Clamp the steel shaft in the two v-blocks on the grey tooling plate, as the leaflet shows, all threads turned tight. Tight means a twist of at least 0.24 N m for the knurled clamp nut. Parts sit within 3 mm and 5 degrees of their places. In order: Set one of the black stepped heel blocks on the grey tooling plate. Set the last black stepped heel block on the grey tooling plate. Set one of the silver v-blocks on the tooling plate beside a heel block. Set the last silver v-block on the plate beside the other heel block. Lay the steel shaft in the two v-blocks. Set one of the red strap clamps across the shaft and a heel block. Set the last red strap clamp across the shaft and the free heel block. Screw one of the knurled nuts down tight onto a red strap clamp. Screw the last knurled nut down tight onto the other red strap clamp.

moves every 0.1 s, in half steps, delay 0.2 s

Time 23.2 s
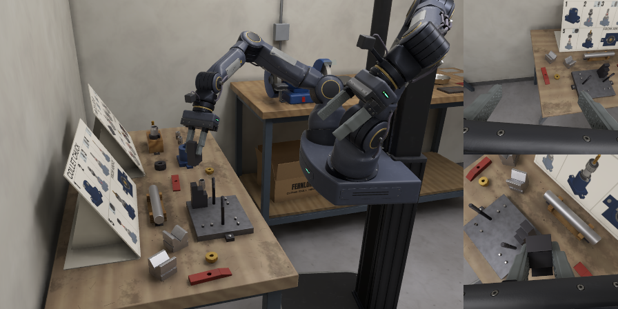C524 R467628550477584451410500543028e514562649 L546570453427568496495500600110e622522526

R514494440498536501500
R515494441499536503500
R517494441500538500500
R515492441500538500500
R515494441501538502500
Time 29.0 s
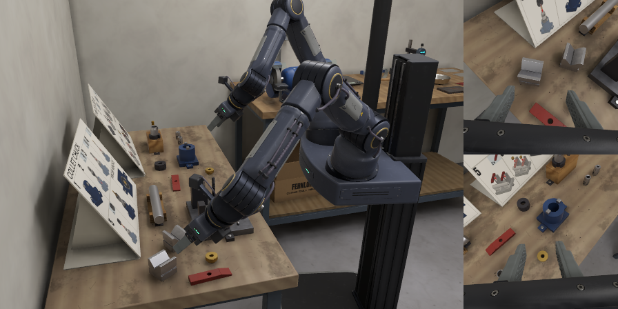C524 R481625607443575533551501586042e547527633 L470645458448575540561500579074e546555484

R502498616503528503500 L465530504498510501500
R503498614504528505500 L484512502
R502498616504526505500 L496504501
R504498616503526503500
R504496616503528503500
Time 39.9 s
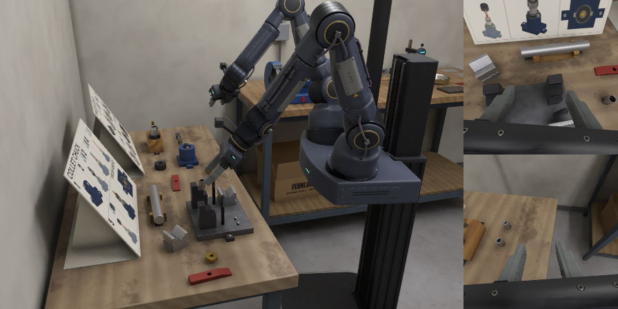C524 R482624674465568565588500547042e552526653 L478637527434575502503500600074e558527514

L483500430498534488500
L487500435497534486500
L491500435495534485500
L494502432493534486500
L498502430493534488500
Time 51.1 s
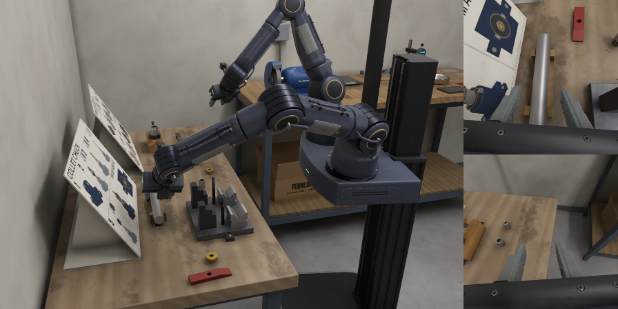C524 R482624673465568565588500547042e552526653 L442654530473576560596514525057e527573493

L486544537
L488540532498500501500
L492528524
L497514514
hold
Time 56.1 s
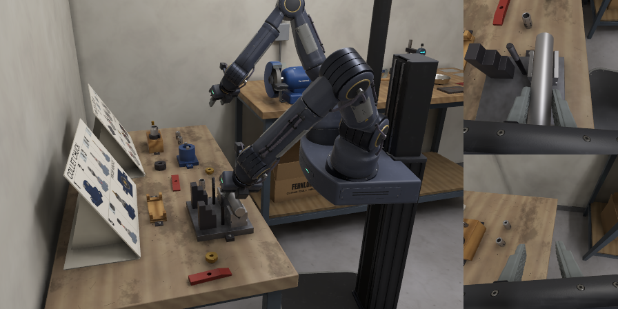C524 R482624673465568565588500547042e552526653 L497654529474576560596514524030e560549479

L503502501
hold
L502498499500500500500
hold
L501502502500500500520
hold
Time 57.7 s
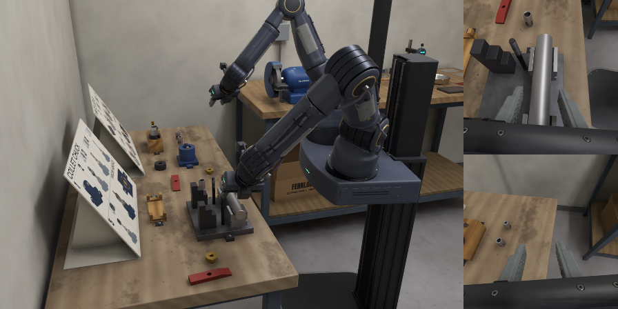C524 R482624673465568565588500547042e552526653 L498648525474576560596513524050e565545480

L443448559505504496500
L429470575505504496500
L426486578505504496500
L424494579505504496500e424536519
L426498578505504496500
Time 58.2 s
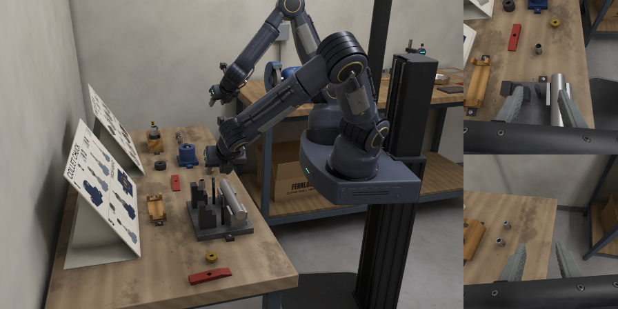C524 R482624673465568565588500547042e552526653 L484636538479575563597509522050e559542487

L426506578505502496500
L426514578505502496500
L432532571505502496500
L435550568505502496500
L444564557503502497500
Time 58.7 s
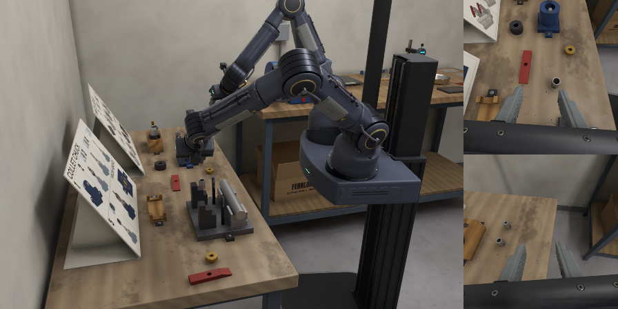C524 R482624674465568565588500547042e552526653 L462639561486573567598502518050e533556498

L454574549504502499500
L468566535
L478546523500500500500
L489524510500500500500
hold
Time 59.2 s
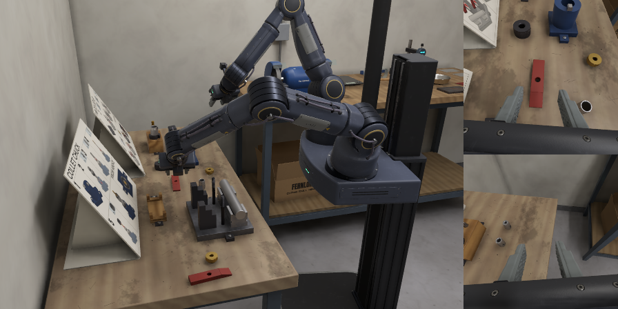C524 R482624674465568565588500547042e552526653 L450656573489571569599499517050e519573508

hold
hold
hold
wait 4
L499514515
L496530531501500502500
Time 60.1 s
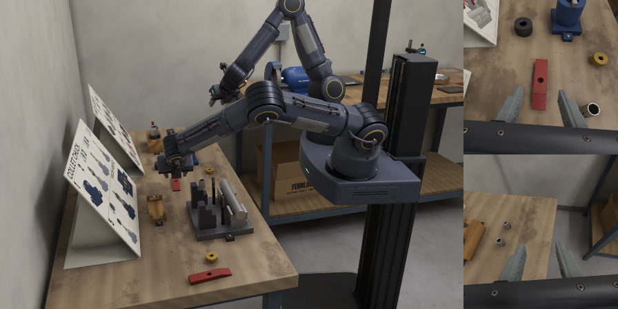C524 R482624674465568565588500547042e552526653 L450657574488571569599500517050e519574508

L495538540
L494538543501498502500
L497536537
L497528527
L499514515
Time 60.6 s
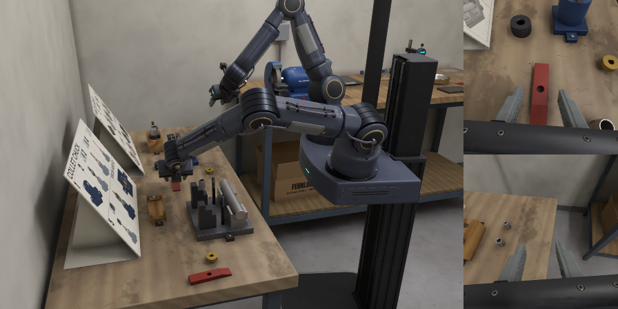C524 R482624674465568565588500547042e552526653 L448666583488571570598500517050e514582514

hold
hold
hold
L502498499502500499460
L502498499502500499460
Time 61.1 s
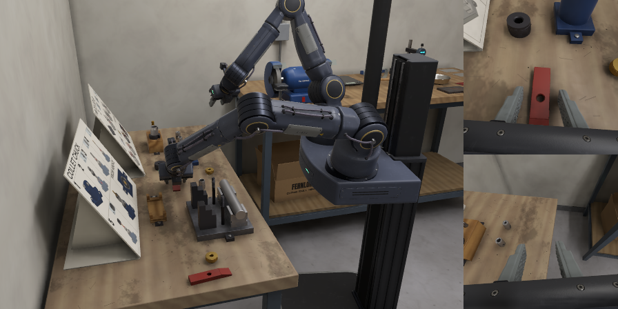C524 R482624674465568565588500547042e552526653 L448669585487571570598501518050e514583516

L502500499500500500460
L503498501
hold
L502498499500500500460
hold
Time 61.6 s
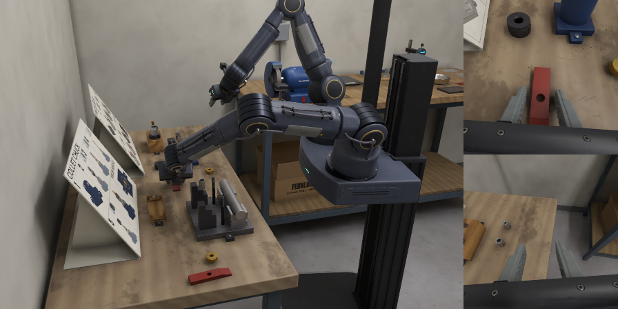C524 R482624674465568565588500547042e552526653 L448669585487570570598500518033e514584516

hold
L504496499
L506476494500494500500
L509454488500486500500
L514448480500478500500
L520454472500470500500
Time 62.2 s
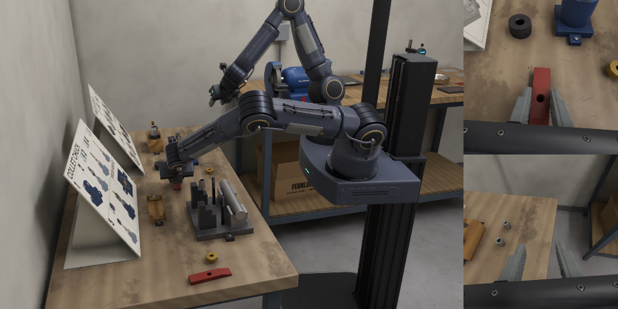C524 R482624674465568565588500547042e552526653 L448665584484571569597500523026e515578514

L522462467500464500500
L522468467502464499500
L519472465503462501500
L516474467503462501500
L513474465503464501500
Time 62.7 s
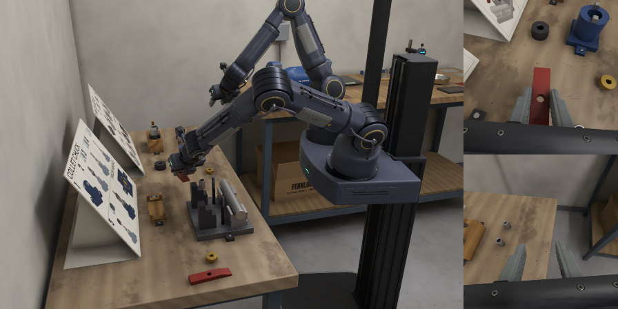C524 R482624674465568565588500547042e552526653 L453656576465570562587500550026e523565507

L509472465503464503500
L507472468504464505500
L505472466505462507500
L505474466505462507500
L507474466505462507500e518494481
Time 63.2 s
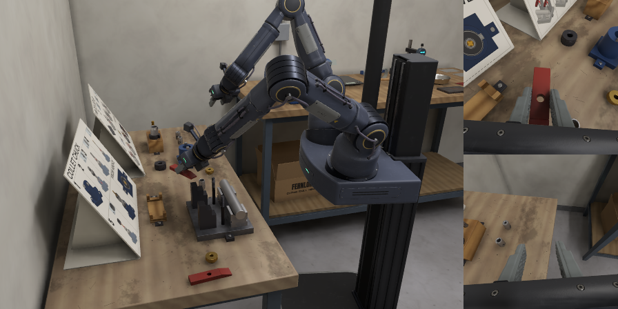C524 R482624674465568565588500547042e552526653 L455649567443567547564500577026e531557501

L510472464505464509500e518490485
L517472464505464509500e516488490
L525472463502464506500e516482498
L535474462501462502500e518476508
L544476463499464498500e521466516
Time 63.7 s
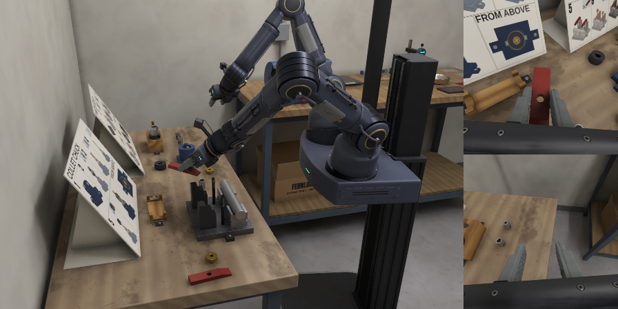C524 R482624673465568565588500547042e552526653 L458642557425561526532499595026e536554496

L552476462498464494500e525460521
L556478461499464492500e527460522
L557482462501464491500e529462521
L555488465500466489500
L555496469502470487500
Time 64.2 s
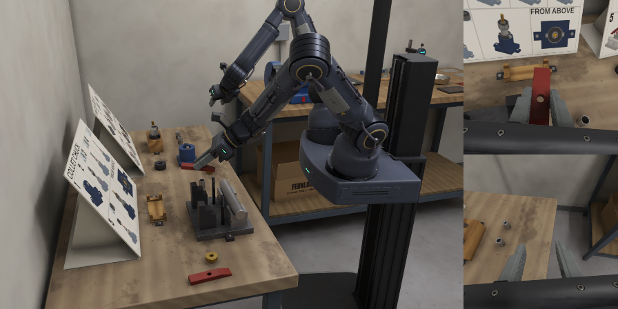C524 R482624674465568565588500547042e552526653 L471636546423564499498499600026e544544499

L544508475500478489500
L528516483502484493500
L514512493501492496500
L506504500499498498500
hold
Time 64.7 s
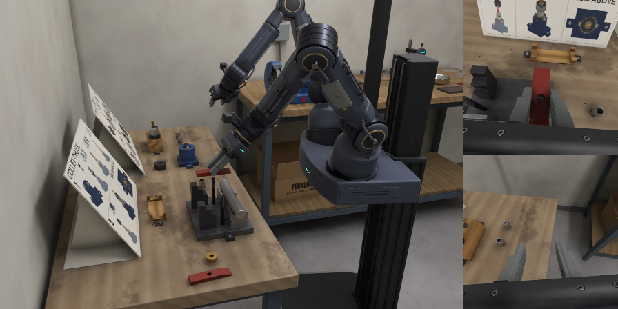C524 R482624674465568565588500547042e552526653 L481637539431570483476499597026e548539502

hold
L502508499499500503500
L501520502
L501522502
L503516501501500502500
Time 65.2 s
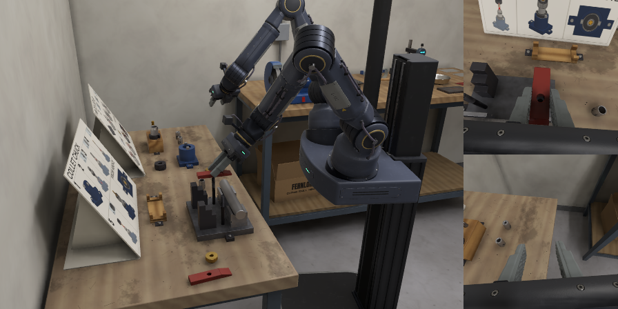C524 R482624674465568565588500547042e552526653 L482640539431570482475500597026e545541502

L503514501
L503516501
L502516499
L502516499
L502514499
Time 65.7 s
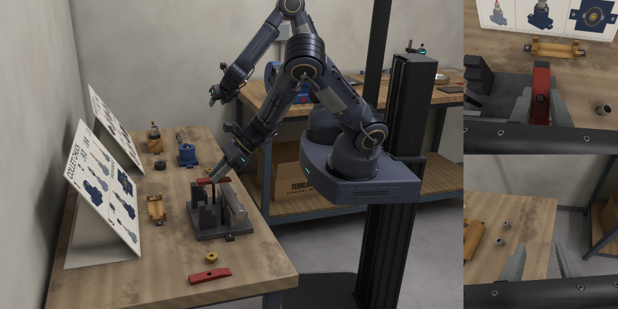C524 R482624674465568565588500547042e552526653 L482646540430570483475500597026e540545502

L503514501
hold
hold
L502502499500500500524
hold
hold
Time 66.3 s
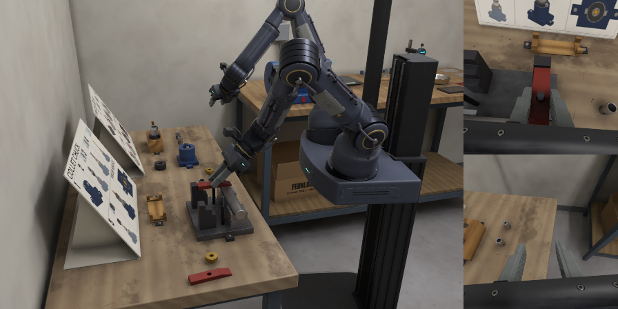C524 R482624674465568565588500547042e552526653 L481648540430569482475500597026e538548502

hold
hold
hold
L507496502
L519482506
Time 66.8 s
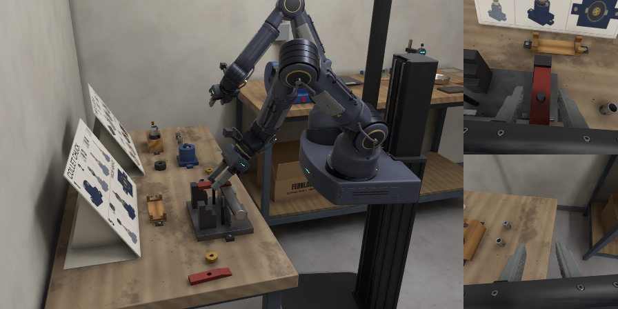C524 R482624674465568565588500547042e552526653 L481649539430570482475500597050e538548502

L532464507
L537444497500498500500
L530438478
L512452445500498500500
L494476413
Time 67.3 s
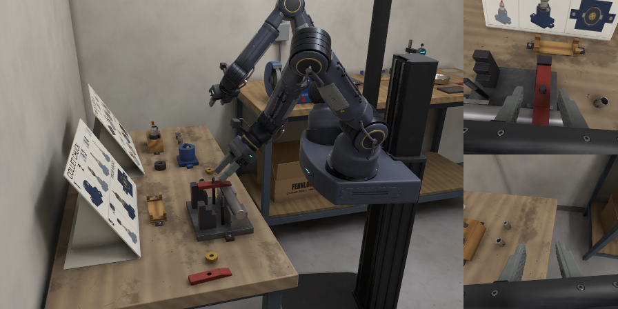C524 R482624674465568565588500547042e552526653 L488640539430569482475500597050e544541502

L488490396501496497500
L493496394
L500498394500496500500
L504498392500494500500
L507498397
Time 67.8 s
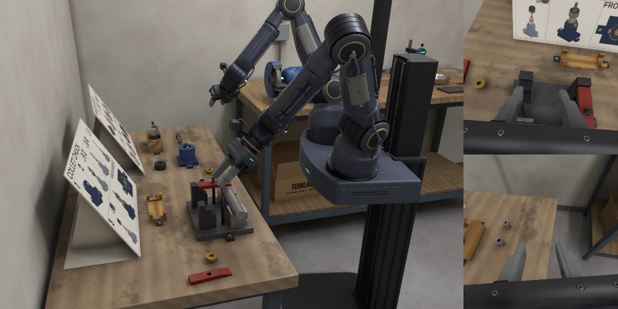C524 R482624674465568565588500547042e552526653 L486635514432570481472500596050e564533496

L514500397500496500500
L519510395500496500500
L521520399500496500500
L520538408500496500500
L518554415498496501500
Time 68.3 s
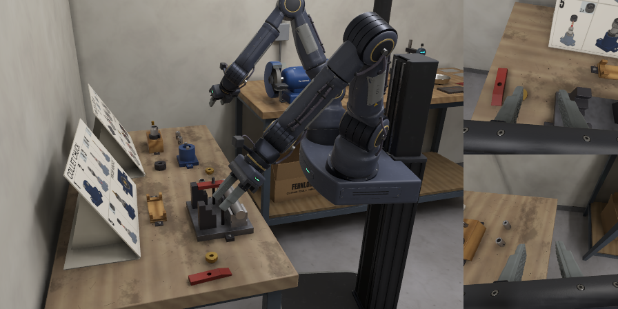C524 R482624674465568565588500547042e552526653 L489636486433571478469499595050e575532491

L516568426500496500500
L512570440
L508558457
L504542471498498501500
L503522484
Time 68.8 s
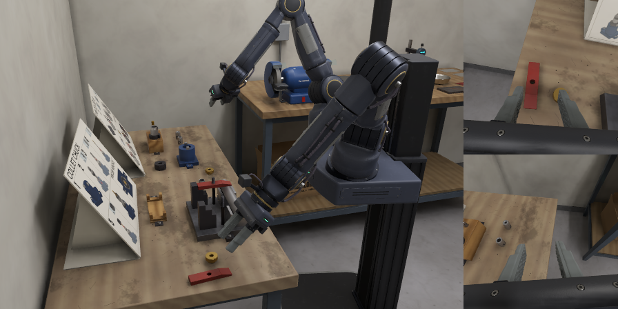C524 R482624673465568565588500547042e552526653 L493653465434571477466499594050e576546475

hold
hold
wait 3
L501498504
hold
hold
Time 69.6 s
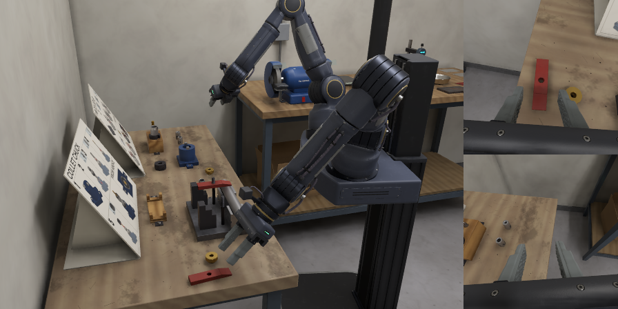C524 R482624673465568565588500547042e552526653 L493657462434571476465500594050e576552470

hold
L486512497
L471528489
L461538486
L461538486500502500500
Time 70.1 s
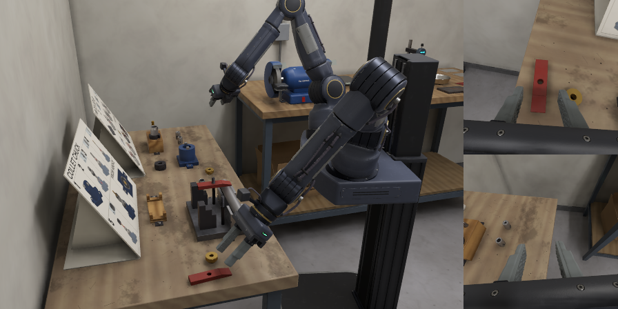C524 R482624673465568565588500547042e552526653 L490660462434571475465500594050e575553470

L466534489
L476524492
L488512496
hold
hold
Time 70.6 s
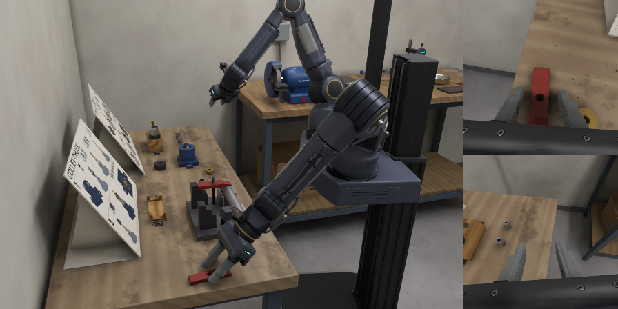C524 R482624673465568565588500547042e552526653 L481669458434571476466500594050e566563466

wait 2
L501500502500500500460
L501498502500500500460
L503498501500500500460
hold
L503498501500500500460
L501498502500500500470
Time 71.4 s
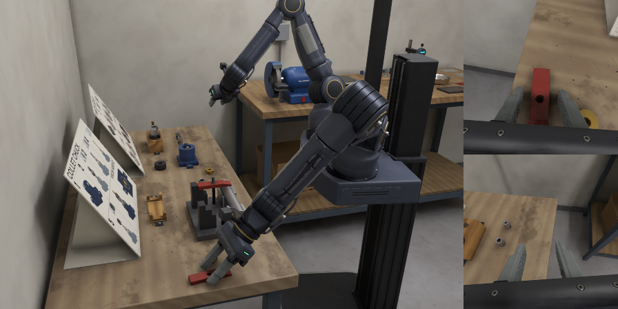C524 R482624673465568565588500547042e552526653 L481669458434571476466500594037e566564466

hold
hold
L502486506
L503466514
L505446530498502501500
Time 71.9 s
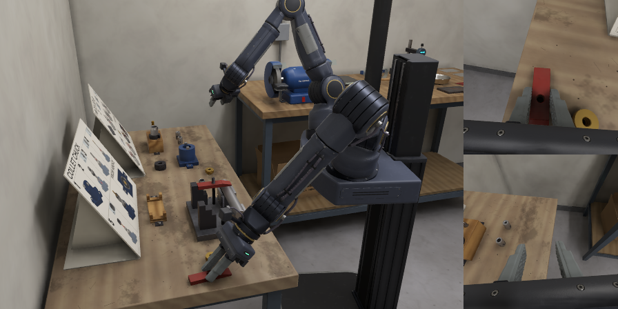C524 R482624673465568565588500547042e552526653 L481668459434571476466499594026e566563466

L509436554
L511436572500504500500
L514440584500504500500
L514446586500504500500
L515448588500506500500
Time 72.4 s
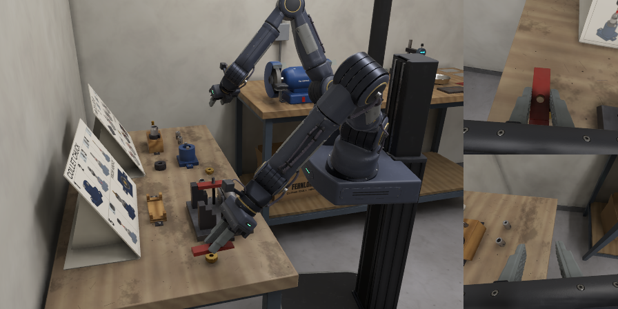C524 R482624673465568565588500547042e552526653 L483655471433571478468500595026e567551474

L515448588500506500500
L513446589500504500500
L514450591500504500500
L513458589501506502500
L512474574
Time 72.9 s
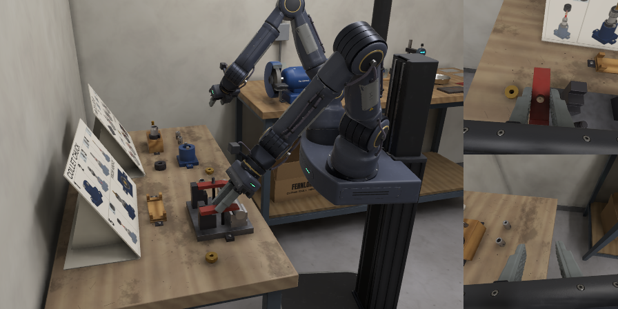C524 R482624673465568565588500547042e552526653 L487640498433571480472500596026e569535490

L510496550500502500500
L505508530
L503506514500502500500
hold
hold
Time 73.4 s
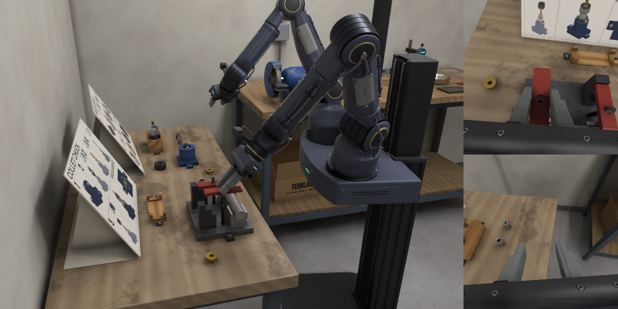C524 R482624673465568565588500547042e552526653 L489638510432571482475500597026e567533493

hold
hold
hold
L502498499
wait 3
L503510501499500503500
L503520501
L503520501
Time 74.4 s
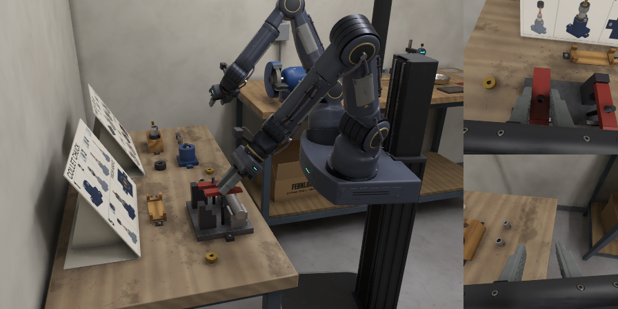C524 R482624673465568565588500547042e552526653 L489638510432571482475500597026e566534492

L503516501501502502500
L503516501
L502514499
L503514501
L503514501
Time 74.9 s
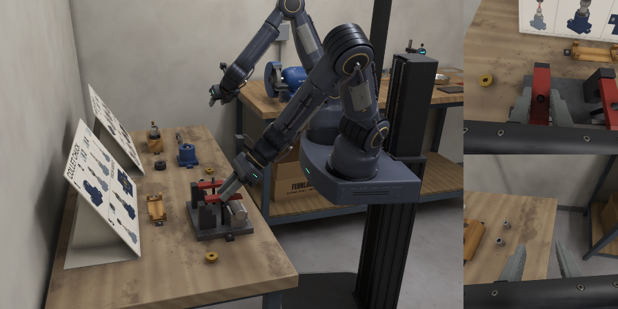C524 R482624673465568565588500547042e552526653 L489644510431570483476500597026e562539489

L502516499
L502514499
hold
hold
L503502501500498500529
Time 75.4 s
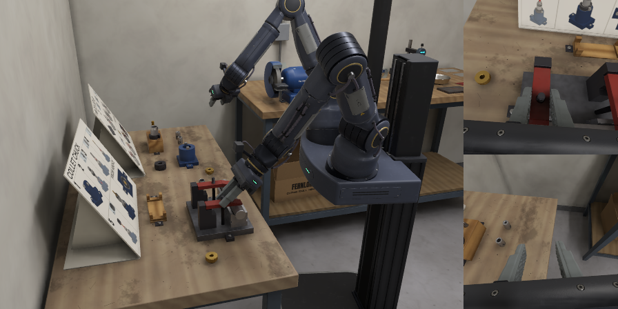C524 R482624673465568565588500547042e552526653 L489648510431570483476500597026e559543486

hold
hold
hold
hold
hold
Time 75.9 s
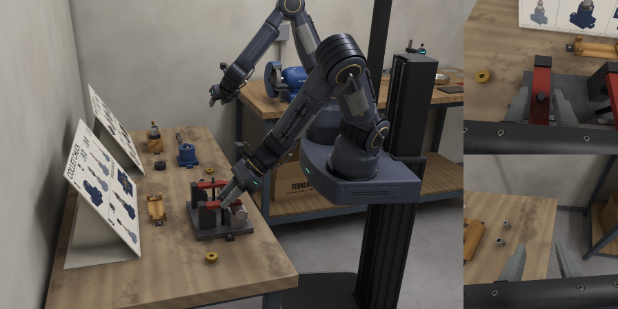C524 R482624673465568565588500547042e552526653 L489649510431570482475500597049e558543486

L504496501
L519480506
L534462507
L532446501499492503500
L522440490499482503500
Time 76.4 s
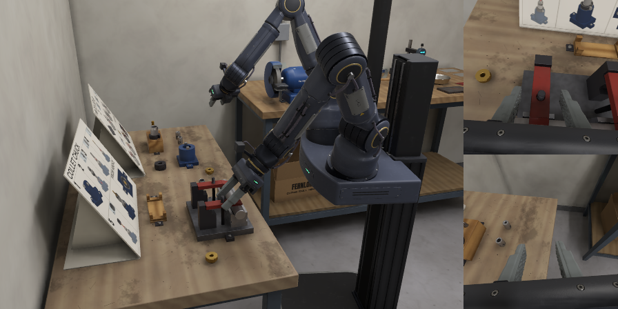C524 R482624673465568565588500547042e552526653 L490647511431570482475500597055e560541487

L498456477500472500500
L480476467499466498500
L476490462502464495500
L483496464505464492500
L488498466507464489500
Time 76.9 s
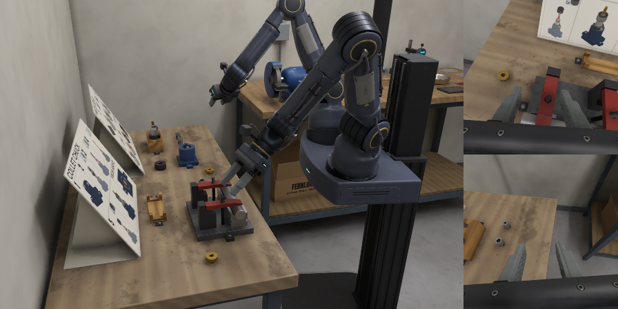C524 R482624674465568565588500547042e552526653 L493635507435570469457500590055e568532495

L491500469509466488500
L492502471510466488500
L494502472512466487500
L497500474515466488500
L499500475515468488500
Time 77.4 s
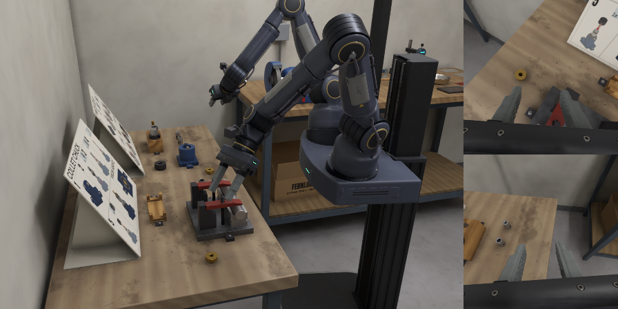C524 R482624674465568565588500547042e552526653 L488635497455578456430500571055e562534496

L502502476515468488500
L501502478517470489500
L501502480518470491500
L503502480519470493500
L503504478519468493500
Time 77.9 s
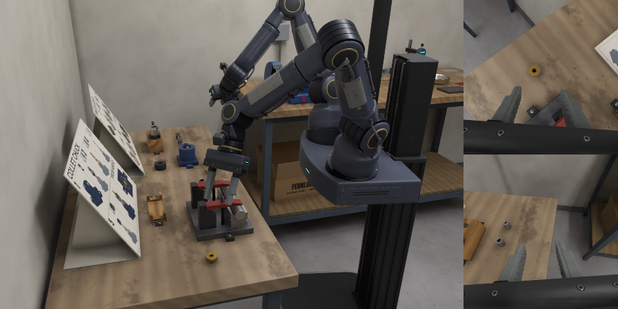C524 R482624674465568565588500547042e552526653 L488636490479588459411500546055e559537494

L501506480521468492500
L500510483519468495500
L500514481518468498500
L499520479519468500500
L497524480519470500500
